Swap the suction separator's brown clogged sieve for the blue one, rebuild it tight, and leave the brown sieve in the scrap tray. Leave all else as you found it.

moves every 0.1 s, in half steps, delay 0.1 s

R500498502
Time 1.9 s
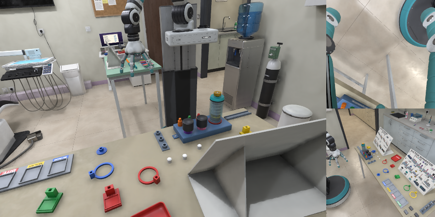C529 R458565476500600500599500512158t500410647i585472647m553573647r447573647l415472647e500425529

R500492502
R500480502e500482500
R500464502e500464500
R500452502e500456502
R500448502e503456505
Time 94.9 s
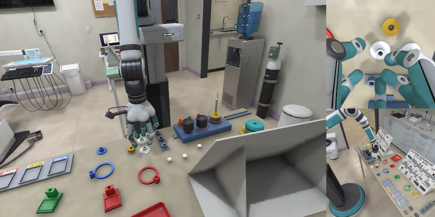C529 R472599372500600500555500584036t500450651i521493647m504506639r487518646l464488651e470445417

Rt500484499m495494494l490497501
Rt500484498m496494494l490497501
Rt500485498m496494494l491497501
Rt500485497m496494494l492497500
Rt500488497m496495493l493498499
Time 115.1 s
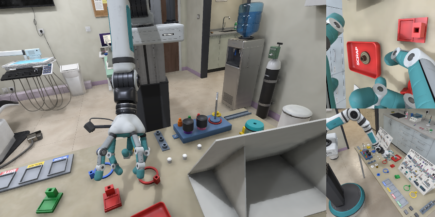C529 R465592329500576435559553561069t500416647i522493647m487483593r487518647l425476647e465452413

R430508602496514501500
R433510603496516499500
R433510603494516499500
R432510601494516501500
R434512601495518503500
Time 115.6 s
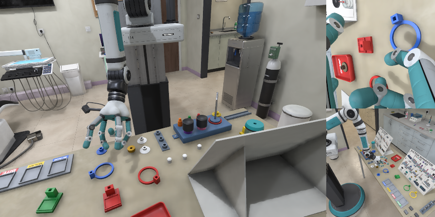C529 R446594357491573432567555550069t500416647i522493647m487483593r487518647l425476647e454448416

R439512593496518501500
R447512584498516500500
R465514555500512500500
R482520529500508500500
R492530512
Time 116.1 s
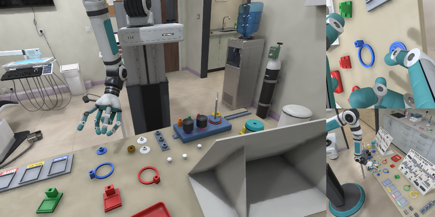C529 R432598380481571432573557538069t500416647i522493647m487483593r487518647l425476647e442452417

R499536504
R500524502
hold
hold
hold
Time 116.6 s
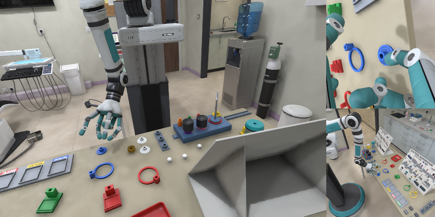C529 R431604381479571432573557537069t500416647i522493647m487483593r487518647l425476647e441459415

R493510479
R487520458
R487522462
R491518477
R496516493
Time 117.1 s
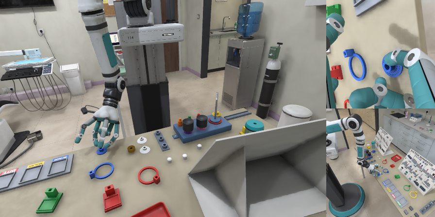C529 R428608374479571432573557537069t500416647i522493647m487483593r487518647l425476647e440462414

R500516500
hold
hold
hold
Ri496501500r502497500
hold
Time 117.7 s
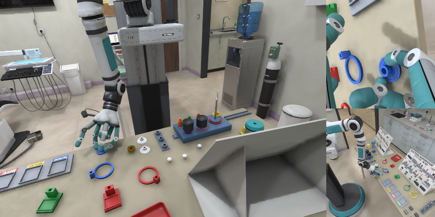C529 R428611374479571432573557537069t500416647i521493647m487483593r487518647l425476647e440465413

Ri496501500r502497500
Ri496501500r502497500
Ri496501500r502497500
Ri496501500r503497500
Ri496502500r503497500
